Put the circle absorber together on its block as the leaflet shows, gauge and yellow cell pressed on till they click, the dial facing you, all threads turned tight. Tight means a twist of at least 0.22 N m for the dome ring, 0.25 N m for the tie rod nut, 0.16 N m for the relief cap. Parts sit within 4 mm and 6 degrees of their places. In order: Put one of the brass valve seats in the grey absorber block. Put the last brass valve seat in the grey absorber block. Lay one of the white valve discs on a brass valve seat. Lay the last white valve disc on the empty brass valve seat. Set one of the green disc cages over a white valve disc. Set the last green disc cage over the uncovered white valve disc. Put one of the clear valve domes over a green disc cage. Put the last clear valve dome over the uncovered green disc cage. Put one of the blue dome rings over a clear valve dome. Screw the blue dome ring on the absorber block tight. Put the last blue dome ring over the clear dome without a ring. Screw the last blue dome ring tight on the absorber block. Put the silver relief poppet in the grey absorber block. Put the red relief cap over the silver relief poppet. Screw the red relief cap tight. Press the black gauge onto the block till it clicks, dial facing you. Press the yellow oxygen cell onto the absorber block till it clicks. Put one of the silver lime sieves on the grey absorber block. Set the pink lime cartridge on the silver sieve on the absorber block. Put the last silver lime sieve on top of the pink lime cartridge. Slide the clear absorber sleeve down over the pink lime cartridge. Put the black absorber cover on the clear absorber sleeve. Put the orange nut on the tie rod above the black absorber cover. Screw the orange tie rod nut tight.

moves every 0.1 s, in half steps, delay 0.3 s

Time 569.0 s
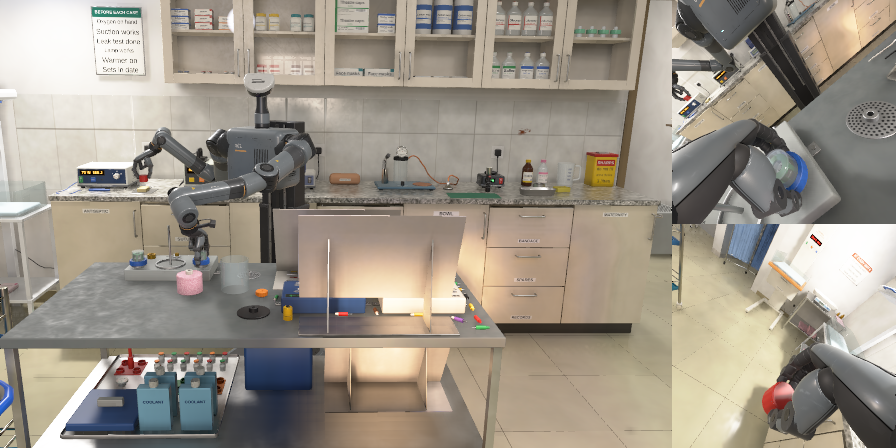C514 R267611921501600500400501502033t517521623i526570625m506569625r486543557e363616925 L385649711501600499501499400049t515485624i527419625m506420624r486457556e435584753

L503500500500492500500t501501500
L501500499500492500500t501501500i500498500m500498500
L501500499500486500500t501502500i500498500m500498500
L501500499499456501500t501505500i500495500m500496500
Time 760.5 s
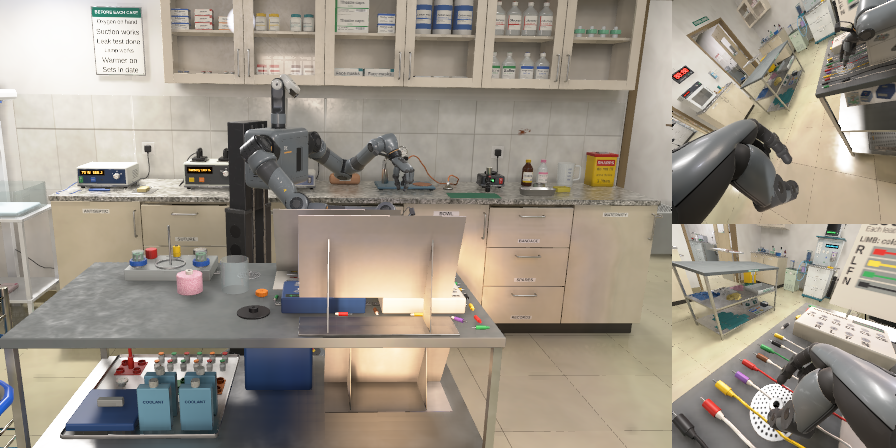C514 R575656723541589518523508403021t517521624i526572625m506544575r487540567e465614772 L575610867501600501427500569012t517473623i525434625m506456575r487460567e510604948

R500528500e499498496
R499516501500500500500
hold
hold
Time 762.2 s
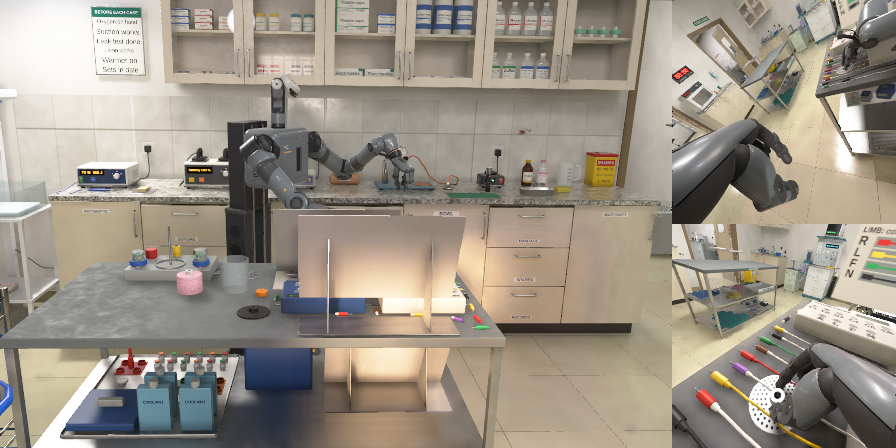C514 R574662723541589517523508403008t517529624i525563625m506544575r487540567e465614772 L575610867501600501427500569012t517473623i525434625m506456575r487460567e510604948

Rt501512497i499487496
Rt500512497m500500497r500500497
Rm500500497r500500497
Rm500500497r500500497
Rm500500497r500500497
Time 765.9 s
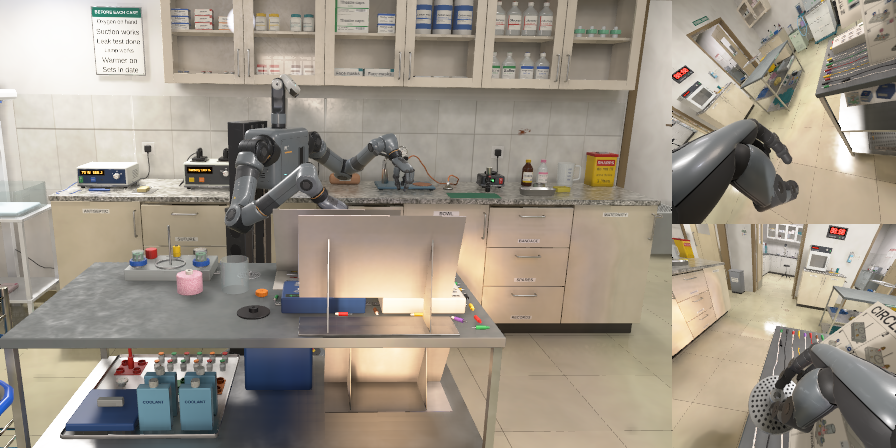C514 R499624741500590544598509481007t518530624i525562625m506545565r487542558e410625761 L576610867501600501427500569012t517473623i525434625m506456575r487460567e510604948

R397486483497522503500t501508498i499491497m500500499r500501499e424496543
R397486483499520501500t502510498i499491497m500500498e420486541
R397486483499520501500t502511497i499490497r500501498e432488544
R397486483499520501500t503512497i499489496m500500498e431482547
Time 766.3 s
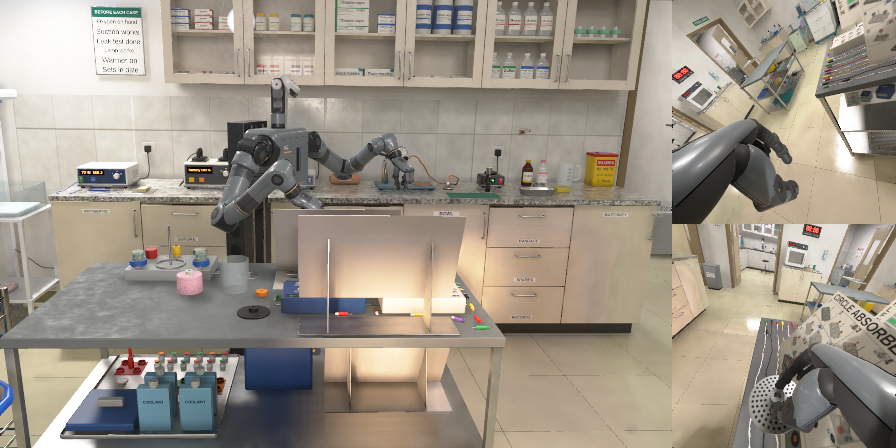C514 R474621737507592540593509463007t517530623i525562625m506545566r487542559e390626771 L575610867501600501427500569012t517473623i525434625m506456575r487460567e510604948

R398484482499520501500i499488496e430474549
R398484482499520501500e448480550
R397486483499522501500e450478552
R397486483499522501500e447472552
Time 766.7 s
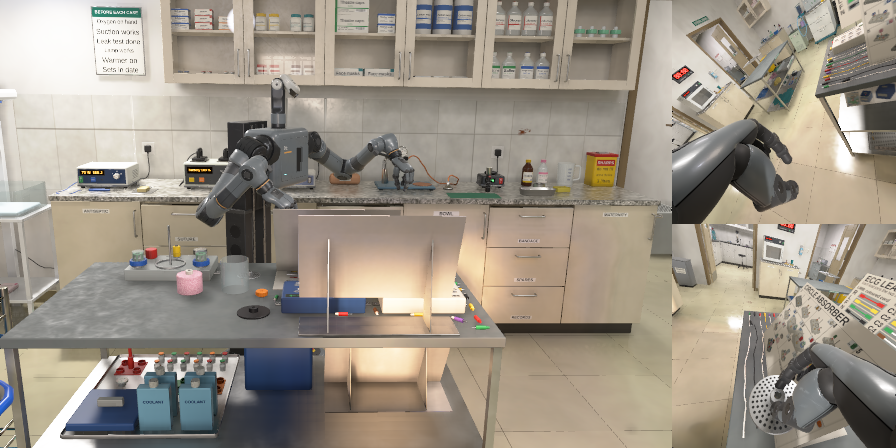C514 R452618733513592536586508449006t517531623i525562625m506545564r486543557e374621782 L575610867501600501427500569012t517473623i525434625m506456575r487460567e510604948

R398484482500520500500e461478546
R398484482500520500500t502510498i499490497
R398486482500520500500t503511497i499489496
R398486482500520500500
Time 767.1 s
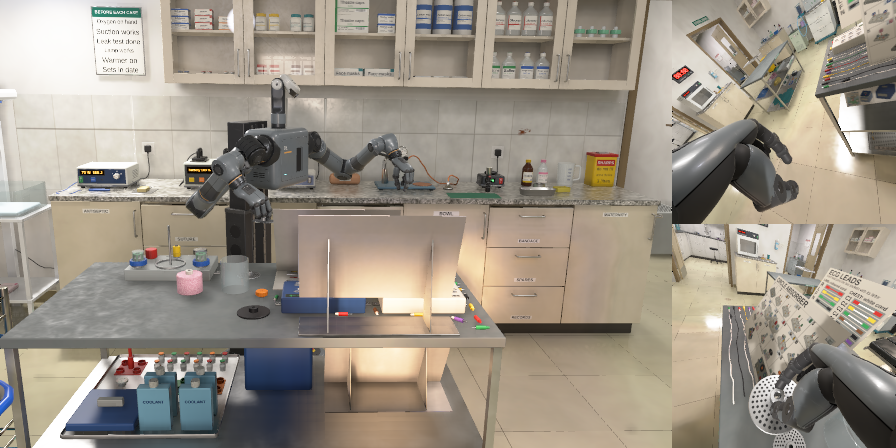C514 R429614729519593532576507435006t517531623i525562625m506545563r486543557e364617794 L575610867501600501427500569012t517473623i525434625m506456575r487460567e510604948

R398486482500522500500i499488496
R396488482501522499500t502509497i499490497
R396490482501522499500t502506498i499494498
R398490482501522499500t502505499m500500501
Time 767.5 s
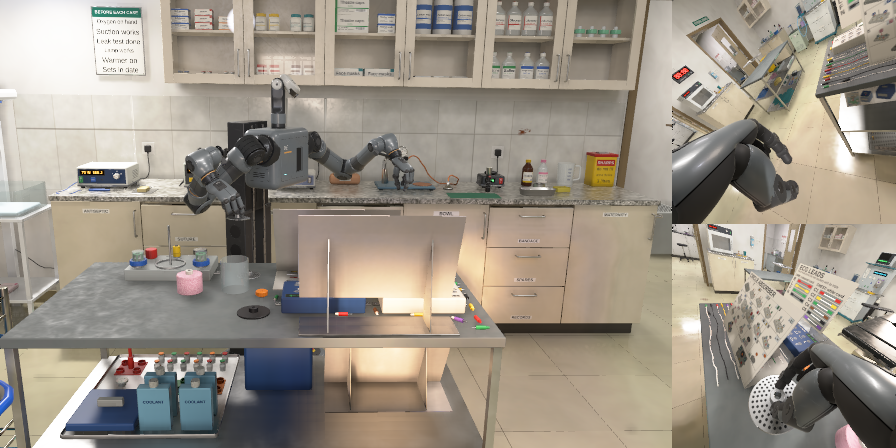C514 R407611725525593528564506424006t517531624i525562625m506545563r486543557e361615801 L575610867501600501427500569012t517473623i525434625m506456575r487460567e510604948

R398492482501522499500t502505499i499495498r500499501
R397494483501522499500m500500502
R397496483501524499500t502506499r500499502
R397502483503526497500
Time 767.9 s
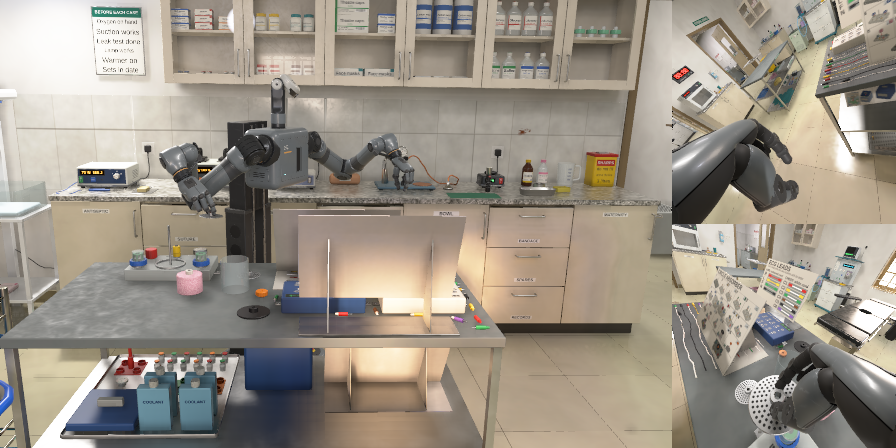C514 R384609720531592525551506414007t518529623i525562624m506545564r486543557e358611804 L575610867501600501427500569012t517473623i525434625m506456575r487460567e510604948

R400510483504526496500t501507498i499493498
R418520485503526497500t501509498i499492498m500500499r500501499
R442524489504522499500t501510498i499491498r500501498
R470518495503512500500i499489497
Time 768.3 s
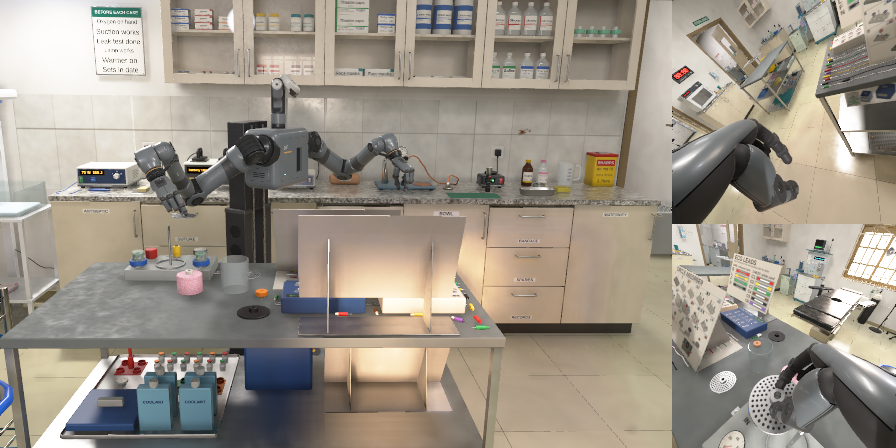C514 R362609717538590520534507406007t518530624i525562624m506545565r487542559e355608804 L575610867501600501427500569012t517473623i525434625m506456575r487460567e510604948

R492506500t503511497i499488496m500500499
Rt503509497i499490496
Rt502506498i499494498
Rt502505499i499495499m500500501r500500501
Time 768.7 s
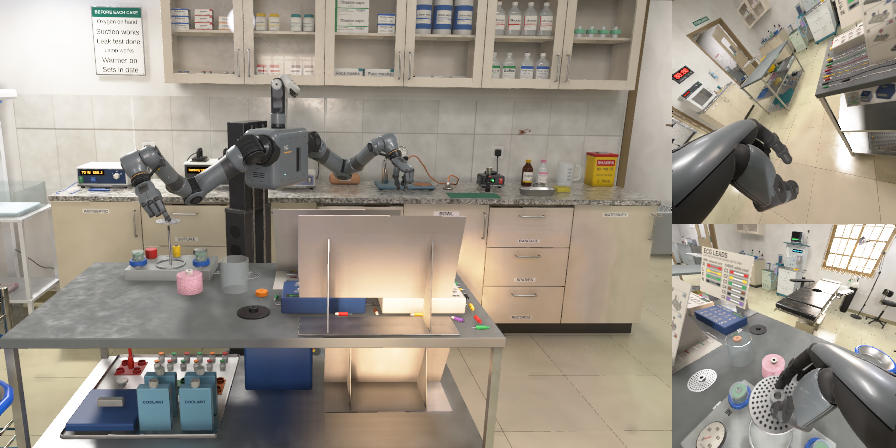C514 R353613715541589518524508403006t517530624i525562625m506545564r486543557e355607805 L575610867501600501427500569012t517473623i525434625m506456575r487460567e510604948

hold
R501506499499500499500m500500502r500499502
R501514499
R501520499499500499500
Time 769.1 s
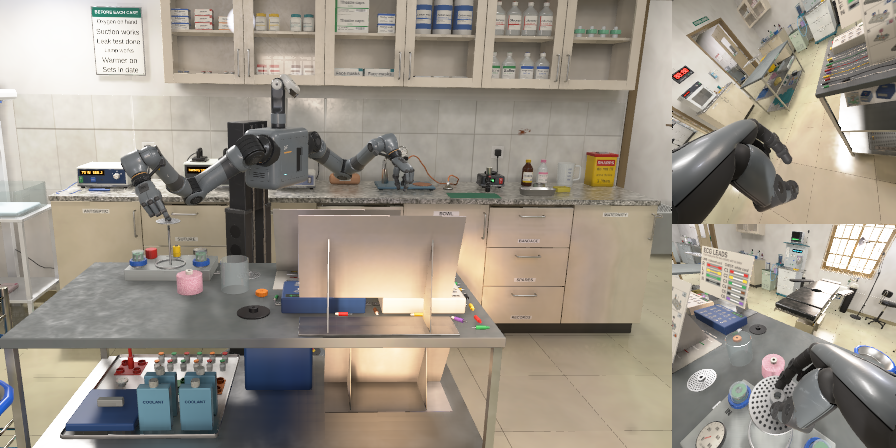C514 R354613715541590518524508403007t518530624i525562625m506545565r486543558e355607805 L575610867501600501427500569012t517473623i525434625m506456575r487460567e510604948

R500522500
R500516500
hold
R500500500
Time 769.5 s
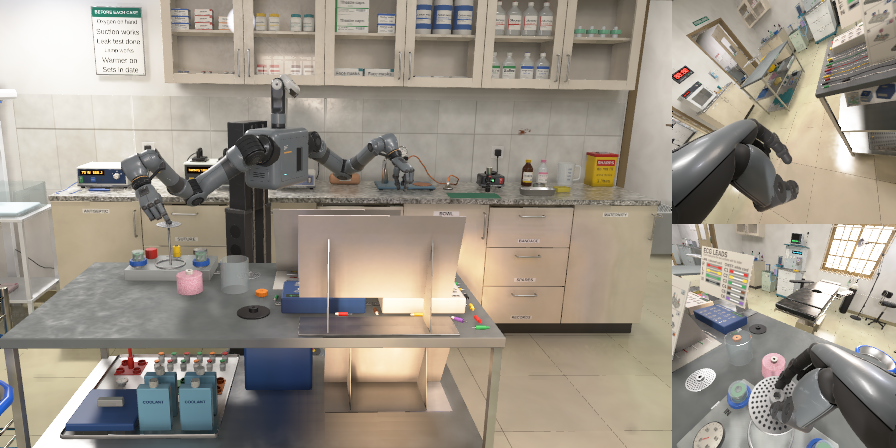C514 R354617715542589517524507403007t518530624i525562625m506545566r487542559e356609806 L575610867501600501427500569012t517473623i525434625m506456575r487460567e510604948

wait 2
R500520500
R500542500
R500550500
R500548500
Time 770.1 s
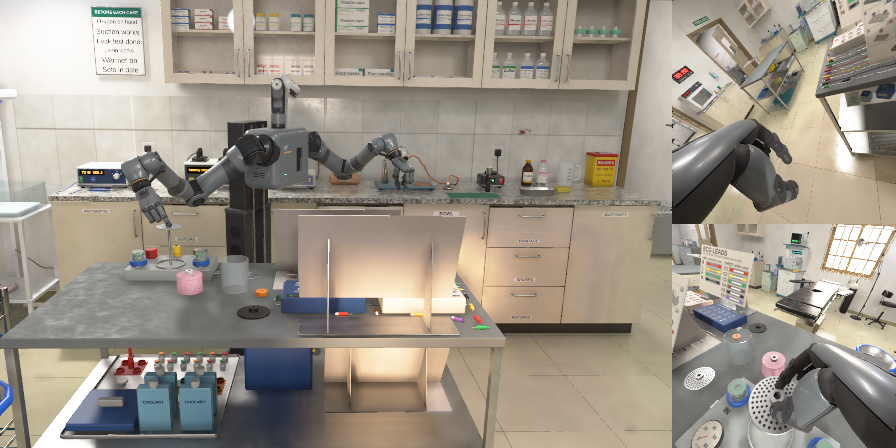C514 R354618715542589517524507403007t518530624i525562625m506545566r487542559e357610806 L575610867501600501427500569012t517473623i525434625m506456575r487460567e510604948

R500550500
R500550500
R501548501
R500548500
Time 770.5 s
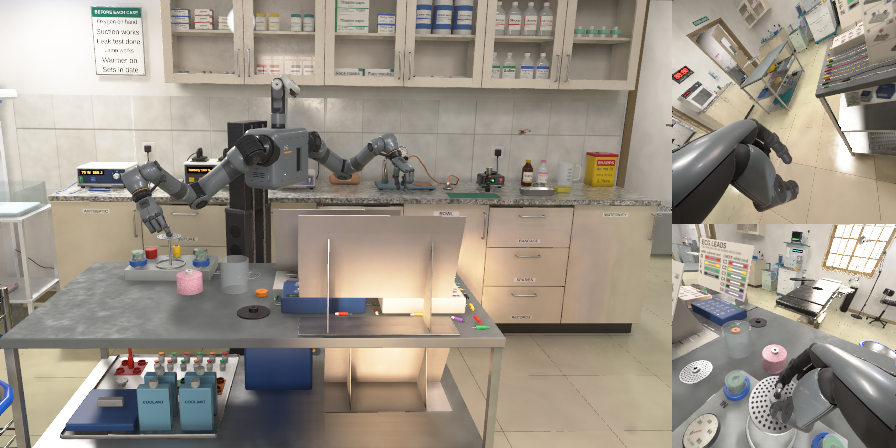C514 R354629715542589517524507403007t518530624i525562625m506545566r487542559e360613807 L575610867501600501427500569012t517473623i525434625m506456575r487460567e510604948

R500550500
R501548499
R500546500
R501542501
